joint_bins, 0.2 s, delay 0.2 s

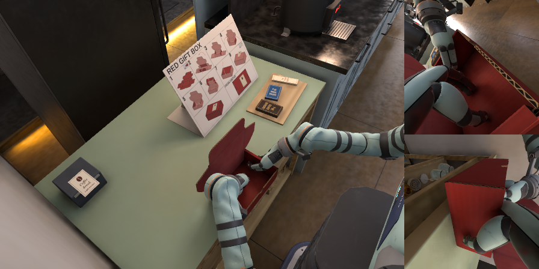R joints 15 25 -27 120 45 -65 -42, 459 -91 26, 71 -5 -71, 8 100 0, 5, tips 9 33 103, 17 49 104, 4 50 104. L joints 36 19 -28 99 85 -97 -20, 448 30 15, 13 -1 -99, 3 100 -1, 40, tips 11 -13 104, 17 -67 105, 3 -64 105. Torso joints 221. Base. Camera 237 406 853, 42 -47 -78, -80 -60 -7

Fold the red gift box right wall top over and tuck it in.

129 129 129 130 130 125 130 1 125 118 132 128 132 130 128 130 129 128 128 128 128 128 128 128 118 128 129 128 128 128 128 128 128 128 128 128 128 128
